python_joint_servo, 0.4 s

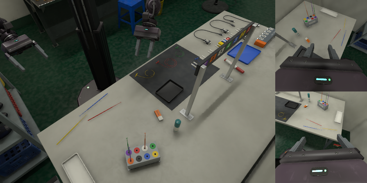R joints 17 63 -52 125 -26 -14 -144, 398 -55 253, 38 70 -61, 92 -34 19, 110. L joints 3 113 -90 126 44 -2 -111, 289 424 243, 73 -13 -67, -23 -97 -6, 48. Torso joints 916. Camera 900 518 772, -60 -13 -79, -15 99 -5
right.servo_j([0.290, 1.091, -0.916, 2.179, -0.447, -0.245, -2.520])
right.gripper.move(0.110)
left.servo_j([0.057, 1.968, -1.576, 2.202, 0.773, -0.035, -1.942])
left.gripper.move(0.048)
torso.move(0.916)

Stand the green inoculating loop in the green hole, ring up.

right.servo_j([0.289, 1.093, -0.916, 2.181, -0.446, -0.245, -2.520])
left.servo_j([0.163, 1.947, -1.282, 2.186, 0.438, -0.189, -1.748])
left.gripper.move(0.017)
